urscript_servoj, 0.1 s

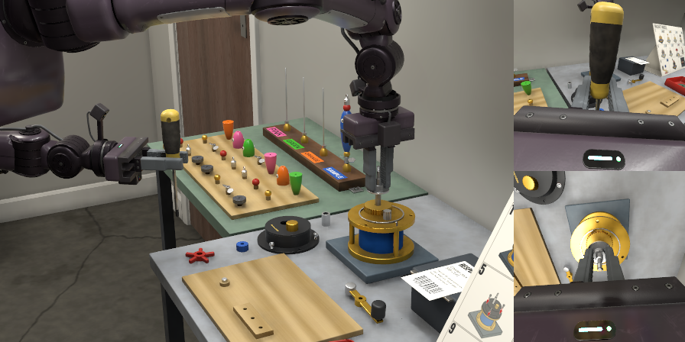R joints 105 61 -124 79 -71 10 -136, 501 -448 141, 0 0 -100, 90 -44 0, 17. L joints -19 20 -43 113 -14 5 0, 332 -137 162, 50 -87 0, -87 -50 0, 23. Torso joints 785. Base. Camera -629 -1207 693, 69 63 -36, 67 -75 -4
servoj([1.8253, 1.0646, -2.1620, 1.3836, -1.2329, 0.1826, -2.3665]) # right
rq_move(215) # right
servoj([-0.3283, 0.3420, -0.7466, 1.9656, -0.2394, 0.0811, -0.0082]) # left
rq_move(201) # left
set_torso([0.785])
set_base([0.000, 0.000, 0.0000])

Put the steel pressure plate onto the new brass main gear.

servoj([1.8001, 1.0481, -2.2027, 1.3735, -1.1674, 0.1907, -2.3524]) # right
rq_move(255) # right
servoj([-0.3286, 0.3426, -0.7466, 1.9655, -0.2395, 0.0824, -0.0084]) # left
rq_move(255) # left
set_base([0.000, 0.000, 0.0002])
